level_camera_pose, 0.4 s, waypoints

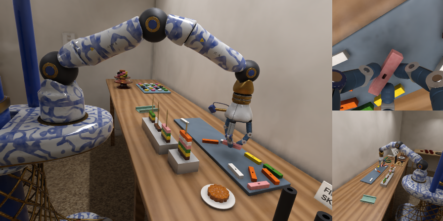R 263 309 634, 0 100 -1, 65 1 76, 20, tips 0 -18 147, 14 9 146, -16 10 146. Base. Camera 383, 2 31 95, 100 -7 0
R566577409500600499565501576020t500500500i500500500m500500500 B500500500

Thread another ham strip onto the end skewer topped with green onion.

R546564425499600499576502565005t500503499i498497499m501499499
